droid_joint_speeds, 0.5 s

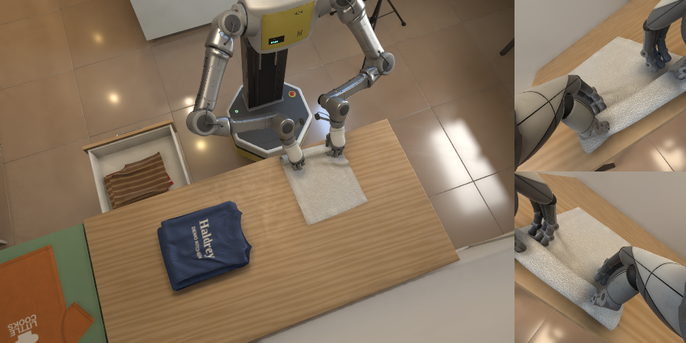R joints 55 47 -91 118 18 -68 100, 553 -85 835, -6 9 -99, 99 9 -5, 25, tips 15 30 134, 25 71 135, 6 71 135, -12 72 131. L joints 31 34 -60 116 13 -80 71, 551 77 833, -6 -9 -99, -100 8 5, 24, tips 15 -31 134, 25 -71 136, 7 -72 136, -12 -72 132. Torso joints 773. Base. Camera 1081 -469 2459, -31 11 -94, 33 94 0

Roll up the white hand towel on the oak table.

[0.22, -0.02, 0.02, -0.16, 0.83, 0.16, -0.28, 0.75, 0.000, 0.000, 0.000, 0.000, 0.000, 0.000, 0.000, 0.000, 0.000, 0.000, 0.000, 0.000, 0.20, -0.03, 0.10, -0.18, 0.69, -0.16, -0.11, 0.76, 0.000, 0.002, 0.000, 0.000, 0.000, 0.000, 0.000, 0.000, 0.000, 0.000, 0.000, 0.000, -0.002, 0.000, 0.000, 0.000]
